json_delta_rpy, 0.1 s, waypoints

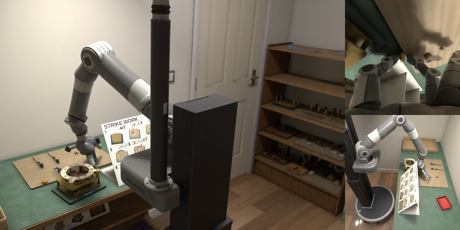R 587 51 33, 1 -30 -96, 87 -46 15, 24, tips 0 -25 176, 30 123 158, 0 22 178, -30 125 157. Base. Camera -746 699 842, 71 -61 -35, -65 -76 3

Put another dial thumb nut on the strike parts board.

{"arm": {"position": {"x": -0.7, "y": 0.9, "z": -0.2}, "grip": 0.07, "thumb": {"thumb_x": 0.0, "thumb_y": 6.4, "thumb_z": 0.0}, "index": {"index_x": 0.0, "index_y": 2.4, "index_z": -1.8}, "middle": {"middle_x": 0.0, "middle_y": -7.9, "middle_z": 0.1}, "ring": {"ring_x": 0.0, "ring_y": 0.2, "ring_z": 0.1}}, "base": {"forward": 0.0, "left": 0.0, "turn_left": 0.1}}
